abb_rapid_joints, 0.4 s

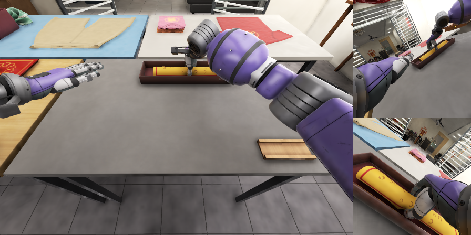R joints 105 15 -67 63 -143 64 -136, 734 -53 33, 11 1 -99, 99 6 11, 37, tips 16 17 125, 21 69 126, 4 69 125, -13 67 122. L joints 72 90 -48 125 71 -25 26, 501 261 93, 26 -28 -92, -88 32 -35, 30, tips 56 -103 74, 27 -144 97, 4 -153 102, -17 -145 97. Torso joints 316. Base. Camera 191 0 390, 62 0 -79, 0 -100 0
T_ROB_R: MoveAbsJ [104.8,15.3,-66.9,62.7,-143.1,63.8,-135.8], vmax, fine, tool0;
T_ROB_R: g_MoveTo 36.7;
T_ROB_R: Set_thumb [16.2,17.4,124.6];
T_ROB_R: Set_index [21.3,69.4,125.9];
T_ROB_R: Set_middle [4.2,68.7,125.4];
T_ROB_R: Set_ring [-13.1,67.3,122.4];
T_ROB_L: MoveAbsJ [72.3,89.6,-48.1,124.9,71.2,-25.0,26.2], vmax, fine, tool0;
T_ROB_L: g_MoveTo 30.0;
T_ROB_L: Set_thumb [55.7,-103.4,74.5];
T_ROB_L: Set_index [26.6,-143.5,97.0];
T_ROB_L: Set_middle [4.4,-153.2,101.9];
T_ROB_L: Set_ring [-17.4,-144.7,97.3];
Set_torso [316.4];
Set_base [0.0,0.0,0.0];

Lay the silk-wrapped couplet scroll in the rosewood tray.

T_ROB_R: MoveAbsJ [104.8,15.3,-66.9,62.7,-143.1,63.7,-135.9], vmax, fine, tool0;
T_ROB_R: g_MoveTo 45.4;
T_ROB_R: Set_thumb [14.8,16.2,124.4];
T_ROB_R: Set_index [20.8,77.8,125.6];
T_ROB_R: Set_middle [4.1,77.8,124.9];
T_ROB_R: Set_ring [-12.5,78.1,121.4];
T_ROB_L: g_MoveTo 29.7;
T_ROB_L: Set_thumb [55.7,-103.4,74.4];
T_ROB_L: Set_index [26.7,-142.9,96.9];
T_ROB_L: Set_middle [4.5,-153.3,102.1];
T_ROB_L: Set_ring [-17.4,-144.5,98.0];
Set_base [-0.2,-0.1,0.0];
